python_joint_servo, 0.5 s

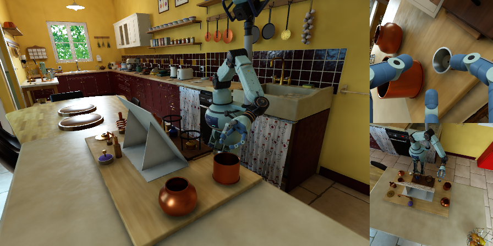R joints -64 54 77 -89 55 -55, 472 554 99, 88 2 -47, -47 -2 -88, 51, tips 0 -34 147, 29 17 147, -29 17 147. Torso joints 308. Base. Camera 1039 1125 477, -50 -80 -34, -84 54 -4
arm.servo_j([-1.119, 0.948, 1.350, -1.558, 0.961, -0.954])
arm.gripper.move(0.051)
arm.move_thumb(0.000, -0.034, 0.147)
arm.move_index(0.029, 0.017, 0.147)
arm.move_middle(-0.029, 0.017, 0.147)
torso.move(0.308)
base.move(0.000, 0.000, 0.000)

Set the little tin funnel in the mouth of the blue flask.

arm.servo_j([-1.069, 1.035, 1.253, -1.585, 0.923, -0.965])
arm.move_index(0.029, 0.017, 0.146)
